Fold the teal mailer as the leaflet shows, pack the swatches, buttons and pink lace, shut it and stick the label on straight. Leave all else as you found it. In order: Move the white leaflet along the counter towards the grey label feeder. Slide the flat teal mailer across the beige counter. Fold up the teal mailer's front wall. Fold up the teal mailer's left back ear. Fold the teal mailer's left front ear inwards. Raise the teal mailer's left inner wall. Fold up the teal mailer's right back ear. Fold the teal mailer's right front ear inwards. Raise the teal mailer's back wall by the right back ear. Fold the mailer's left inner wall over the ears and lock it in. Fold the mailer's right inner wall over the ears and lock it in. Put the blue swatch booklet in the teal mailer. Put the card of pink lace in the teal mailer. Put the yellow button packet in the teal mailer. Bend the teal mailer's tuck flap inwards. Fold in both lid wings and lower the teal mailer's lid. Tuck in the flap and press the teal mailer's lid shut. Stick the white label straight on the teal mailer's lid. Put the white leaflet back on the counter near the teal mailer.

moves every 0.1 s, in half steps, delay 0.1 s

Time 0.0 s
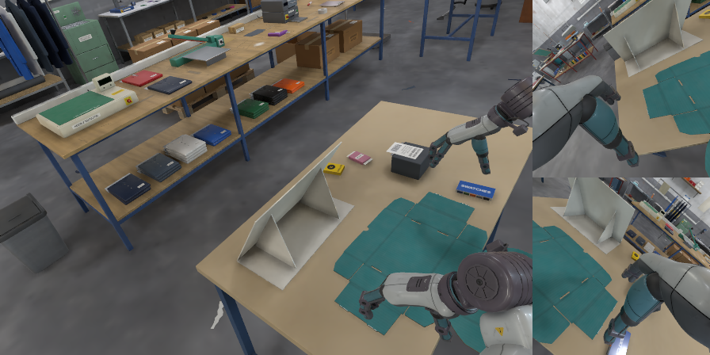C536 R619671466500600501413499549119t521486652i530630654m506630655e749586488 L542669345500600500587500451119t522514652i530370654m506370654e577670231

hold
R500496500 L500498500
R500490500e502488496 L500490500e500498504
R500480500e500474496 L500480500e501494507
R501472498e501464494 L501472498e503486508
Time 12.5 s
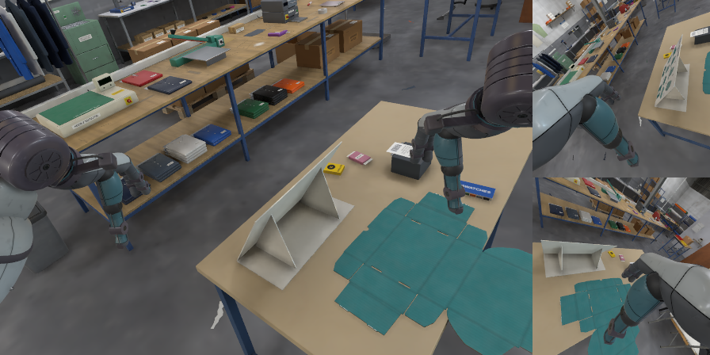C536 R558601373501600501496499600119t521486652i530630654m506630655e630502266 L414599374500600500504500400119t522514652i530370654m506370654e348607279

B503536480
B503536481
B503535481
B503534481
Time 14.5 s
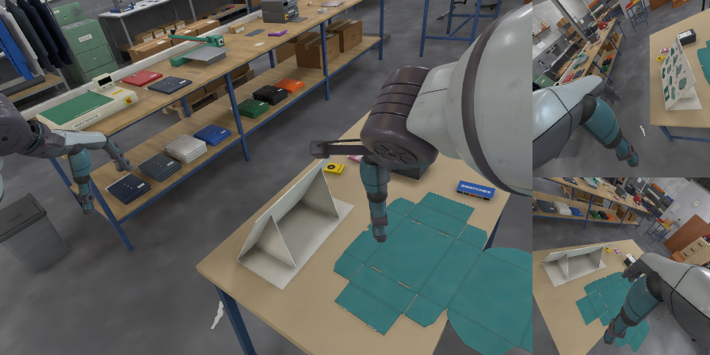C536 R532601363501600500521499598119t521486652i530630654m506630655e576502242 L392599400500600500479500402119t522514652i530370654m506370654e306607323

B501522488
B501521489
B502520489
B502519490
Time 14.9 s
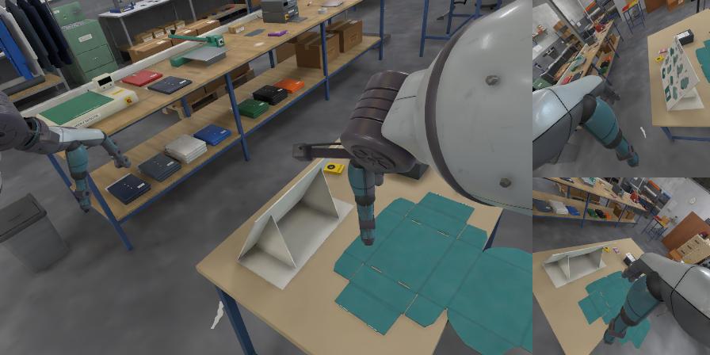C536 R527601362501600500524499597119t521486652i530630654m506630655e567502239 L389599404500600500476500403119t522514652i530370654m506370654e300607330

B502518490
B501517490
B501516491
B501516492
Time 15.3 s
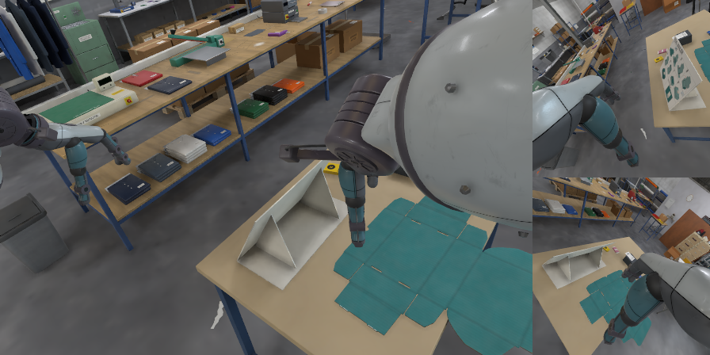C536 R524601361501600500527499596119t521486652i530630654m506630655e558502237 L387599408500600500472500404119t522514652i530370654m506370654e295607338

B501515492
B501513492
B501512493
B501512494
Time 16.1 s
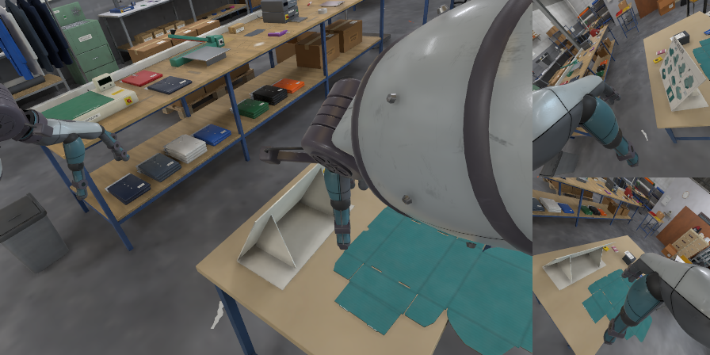C536 R519601361501600500531499595119t521486652i530630654m506630655e550502235 L385599412500600500469500405119t522514652i530370654m506370654e290607345

B500507497
B500505497
B501504497
B501503498
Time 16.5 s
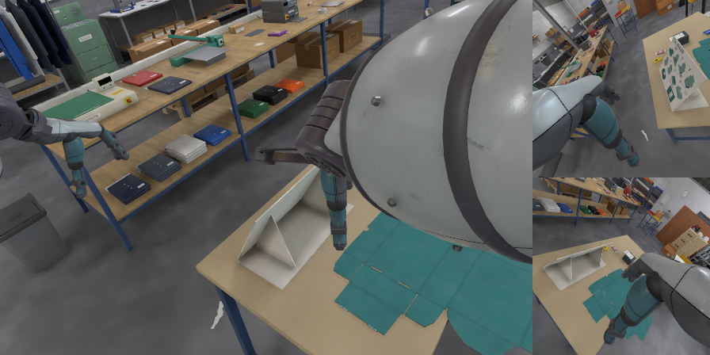C536 R518601360501600500532499595119t521486652i530630654m506630655e547502235 L384599413500600501468501405119t522514652i530370654m506370654e289607348

B500502499
B500502500
hold
B500501499
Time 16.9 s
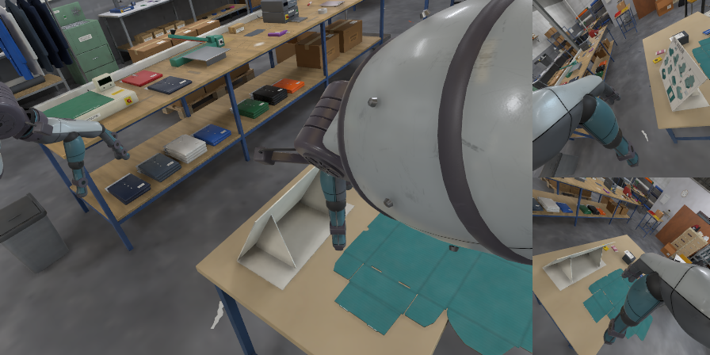C536 R518601360501600500532499595119t521486652i530630654m506630655e546502235 L384599414500600500468500405119t522514652i530370654m506370654e288607349

B500502498
B500504497
B500505495
B500506494
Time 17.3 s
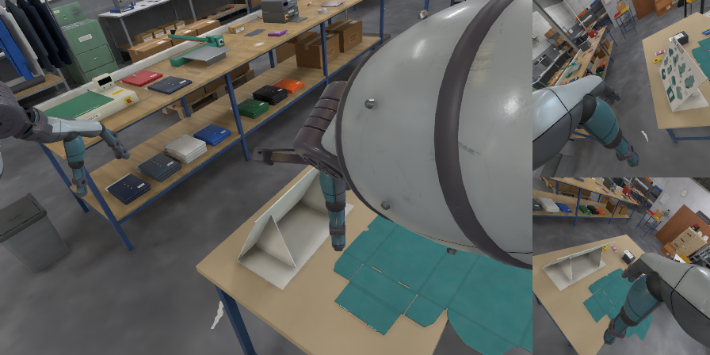C536 R518601360501600500533499594119t521486652i530630654m506630655e545502234 L385599414500600501467500406119t522514652i530370654m506370654e288607350

B500508494
B501510493
B501511491
B501512490
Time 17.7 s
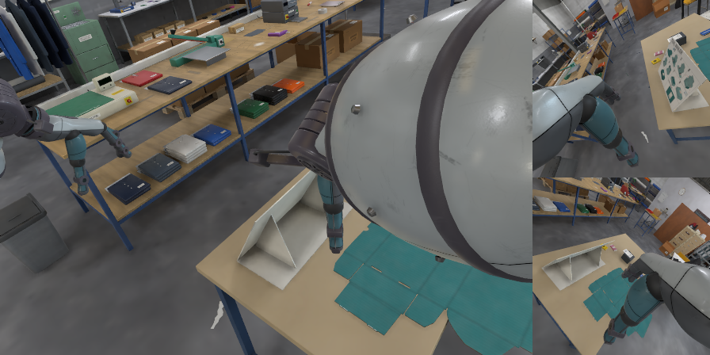C536 R517601359501600500535499594119t521486652i530630654m506630655e542502233 L385599416500600501465501406119t522514652i530370654m506370654e287607353

B500513489
B500514488
B501516487
B501517486
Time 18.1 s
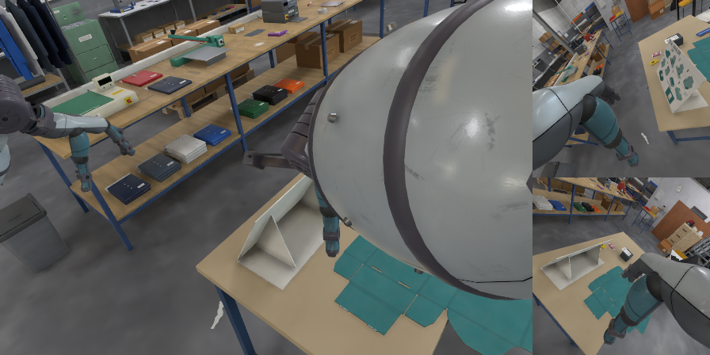C536 R516601357501600500538499592119t521486652i530630654m506630655e537502230 L386599419500600501462500408119t522514652i530370654m506370654e286607359

B501519485
B501520485
B501521484
B501522482
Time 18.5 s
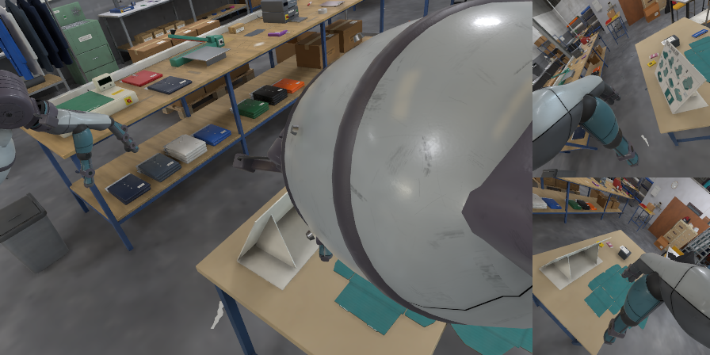C536 R514601355501600500542499591119t521486652i530630654m506630655e529502227 L386599422500600500458500409119t522514652i530370654m506370654e284607367

B501523481
B502524480
B502525479
B502527478
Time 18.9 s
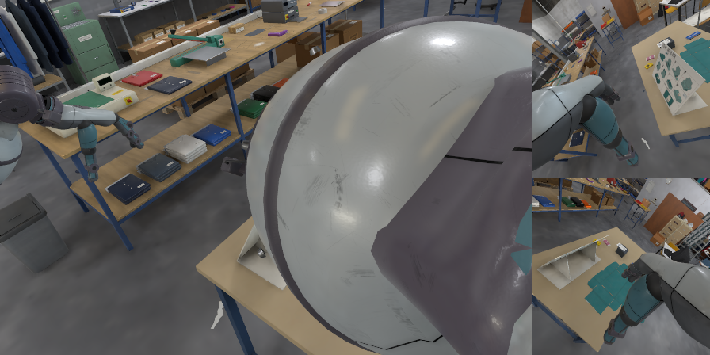C536 R511601351501600500548499588119t521486652i530630654m506630655e517502223 L389599427500600501452501413119t522514652i530370654m506370654e283607380

B501528478
B501528477
B502529476
B502531475
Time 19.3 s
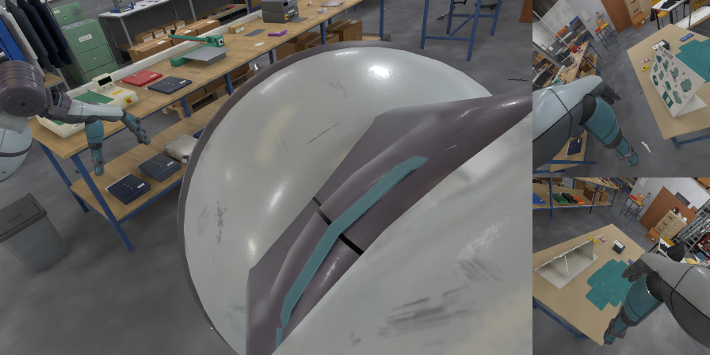C536 R508601349501600500554499584119t521486652i530630654m506630655e508502220 L390599432500600500446500416119t522514652i530370654m506370654e282607390

B502532475
B502532474
B502533473
B502534472
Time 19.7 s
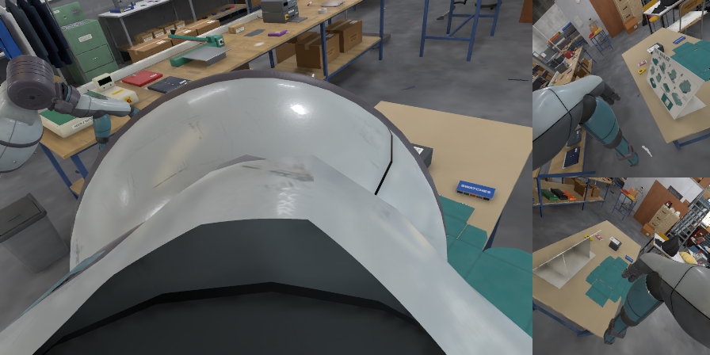C536 R504601345501600500561499579119t521486652i530630654m506630655e490502217 L394599439500600500439500421119t522514652i530370654m506370654e282607408

B502535472
B502535471
B503536471
B503537470
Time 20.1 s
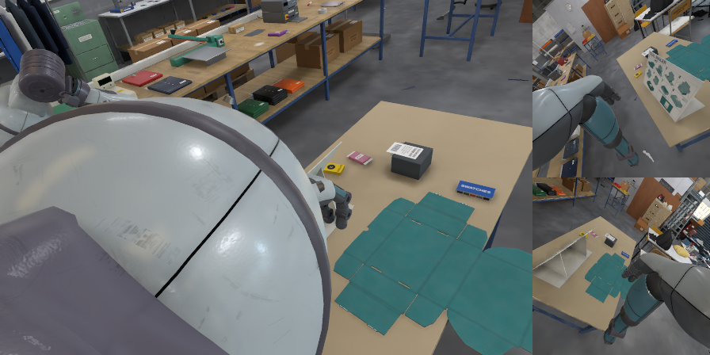C536 R499601342501600500568499574119t521486652i530630654m506630655e474502216 L398599445500600501432500426119t522514652i530370654m506370654e284607424

B502537470
B502538469
B503538469
B503539469
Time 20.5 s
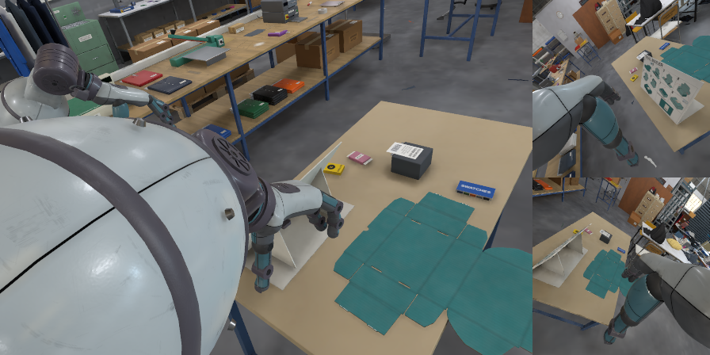C536 R494601339501600500574499568119t521486652i530630654m506630655e461502215 L402599450500600500426500432119t522514652i530370654m506370654e287607437

B502539468
B502540468
B503540468
B503540467
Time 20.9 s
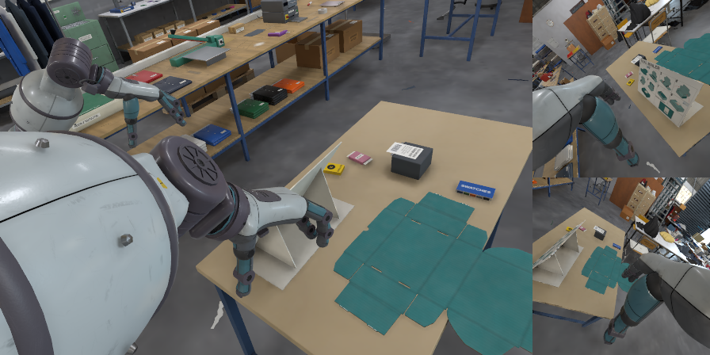C536 R488601336501600500581499559119t521486652i530630654m506630655e439502217 L408599457500600500419500441119t522514652i530370654m506370654e293607458

B503540467
B503541467
B503541467
B503541467
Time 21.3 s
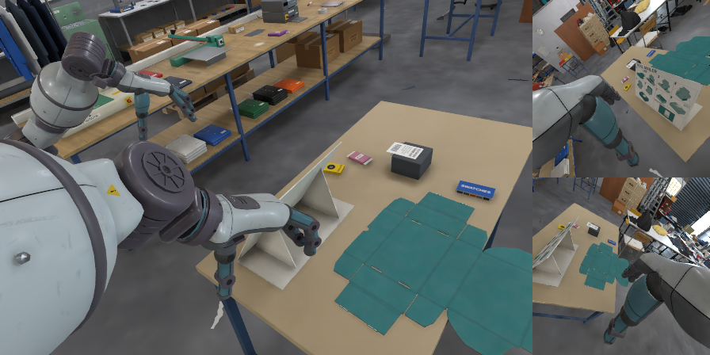C536 R483601334501600500585499552119t521486652i530630654m506630655e426502220 L414599461500600500414500448119t522514652i530370654m506370654e298607471

B503541467
B503541467
B502541467
B502541467
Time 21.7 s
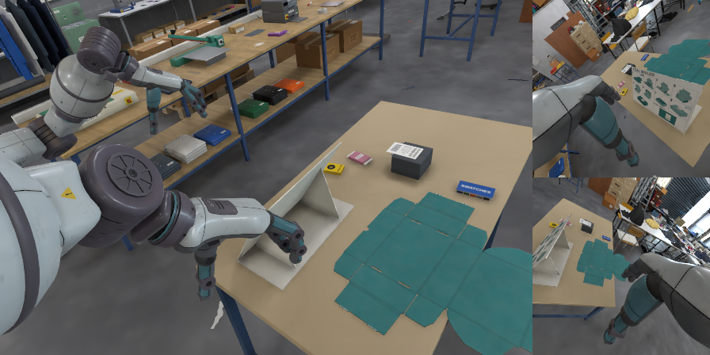C536 R475601333501600500591499542119t521486652i530630654m506630655e404502226 L422599467500600500409500458119t522514652i530370654m506370654e309607492

B503540467
B503540467
B503540467
B503540467
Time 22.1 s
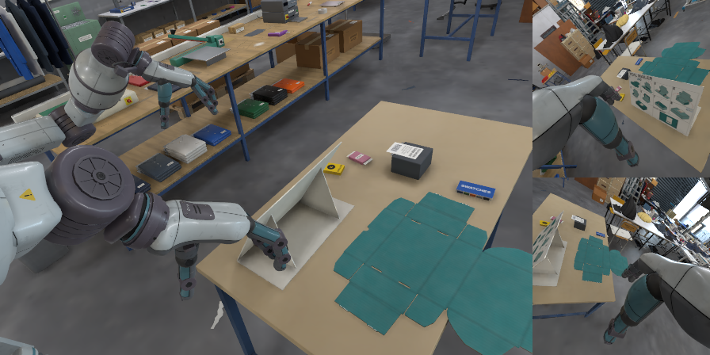C536 R469601332501600500595499532119t521486652i530630654m506630655e387502233 L429599471500600500405500468119t522514652i530370654m506370654e319607507

B503540468
B503540468
B502539468
B502538469
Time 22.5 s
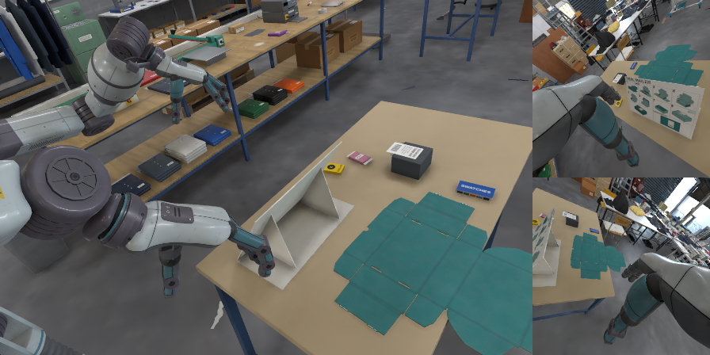C536 R463601332501600500597499523119t521486652i530630654m506630655e371502242 L437599474500600500403500477119t522514652i530370654m506370654e331607521

B502538470
B503537470
B503536470
B503536470
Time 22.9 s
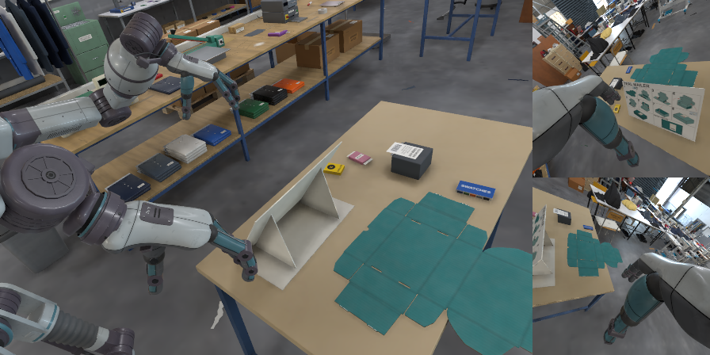C536 R457601333501600499599499515119t521486652i530630654m506630655e360502249 L443599476500600500401500485119t522514652i530370654m506370654e340607530

B502536471
B502535472
B502534473
B502533473
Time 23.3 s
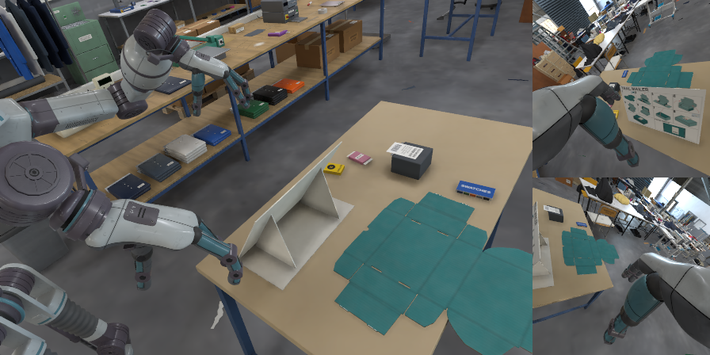C536 R452601334501600499600499506119t521486652i530630654m506630655e348502259 L451599478500600500400500494119t522514652i530370654m506370654e353607541

B502532474
B502531474
B502531475
B502530476
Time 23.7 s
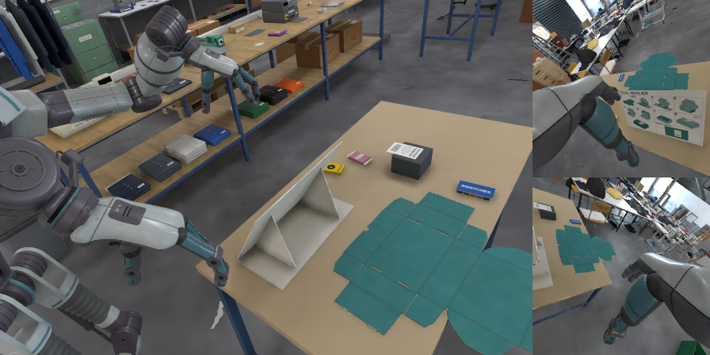C536 R447601335501600499600499498119t521486652i530630654m506630655e337502268 L457599478500600500400500502119t522514652i530370654m506370654e365607549

B502529477
B501527478
B501526478
B501525479
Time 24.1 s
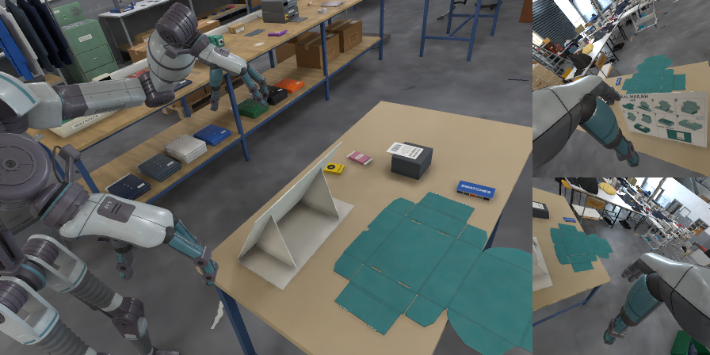C536 R443601337501600499600499491119t521486652i530630654m506630655e328502278 L463599479500600500400500509119t522514652i530370654m506370654e376607556

B502525480
B502524481
B501522482
B501521483
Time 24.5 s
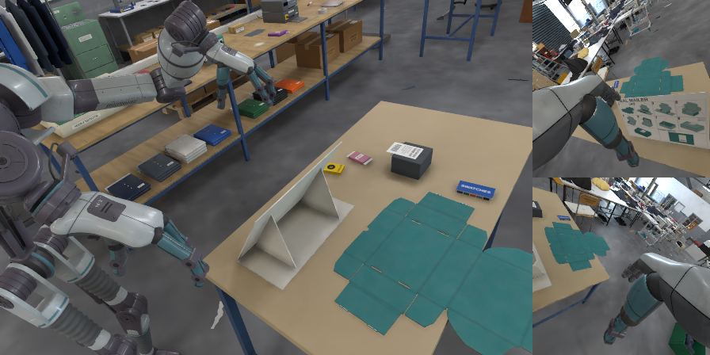C536 R439601338501600499599499484119t521486652i530630654m506630655e319502289 L469599479500600500401500516119t522514652i530370654m506370654e388607562

B501520484
B501518485
B501517486
B501516487
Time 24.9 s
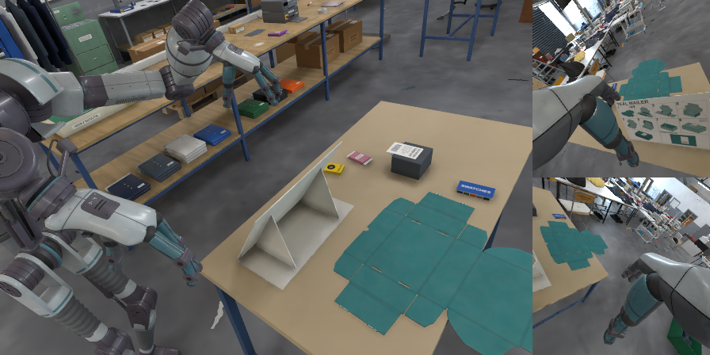C536 R436601339501600499598499480119t521486652i530630654m506630655e316502294 L472599479501600500402500520119t522514652i530370654m506370654e394607565

B500515488
B500513490
B501512491
B501511491
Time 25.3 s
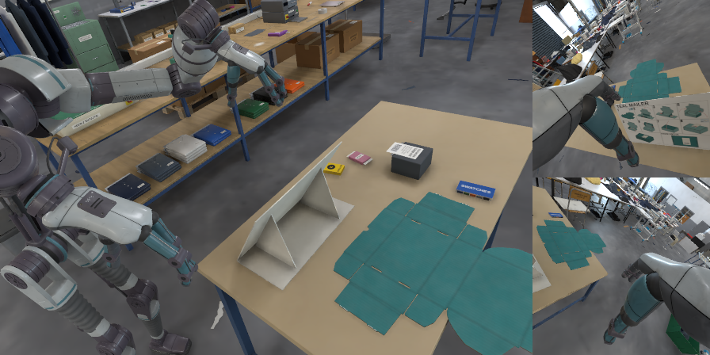C536 R434601340500600499597499477119t521486652i530630654m506630655e312502300 L475599479500600500403500523119t522514652i530370654m506370654e400607567

B500509492
B500508493
B500507495
B500505496
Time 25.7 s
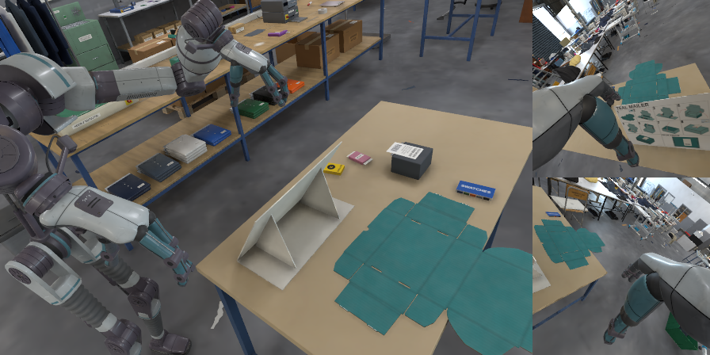C536 R433601341500600499597499475119t521486652i530630654m506630655e310502303 L477599478500600500403500526119t522514652i530370654m506370654e405607569

B500504497
hold
hold
hold
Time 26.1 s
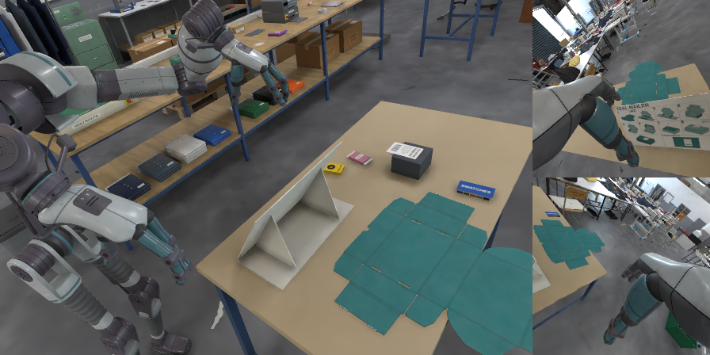C536 R432601341500600499597499474119t521486652i530630654m506630655e309502305 L477599478501600500404500526119t522514652i530370654m506370654e406607570

hold
hold
hold
hold
B500501500
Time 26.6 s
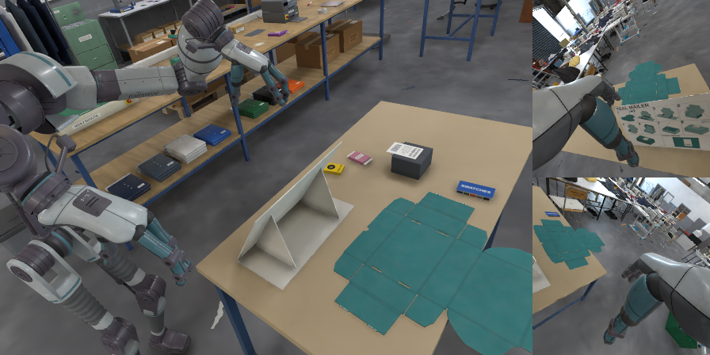C536 R432601341500600499597499474119t521486652i530630654m506630655e309502305 L477599478501600500404501526119t522514652i530370654m506370654e406607570

B501503499
B502505497
B503507496
B504510496
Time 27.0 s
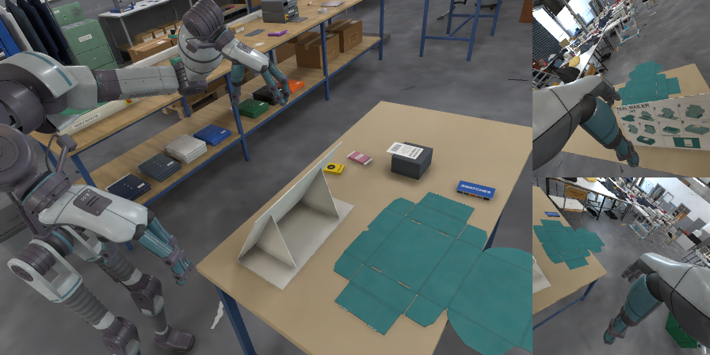C536 R433601341501600499596499473119t521486652i530630654m506630655e309502307 L478599478501600500404501527119t522514652i530370654m506370654e408607570

B505513495
B506515493
B507517492
B508519491
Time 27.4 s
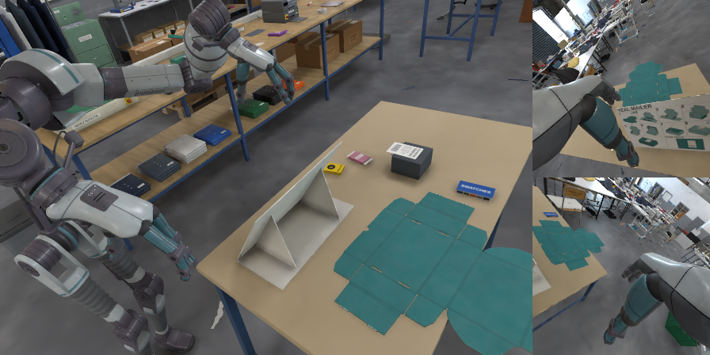C536 R434601344500600499596499472119t521486652i530630654m506630655e310502310 L482599480501600500404501528119t522514652i530370654m506370654e413607573

B509521491
B510523490
B510524489
B511526487
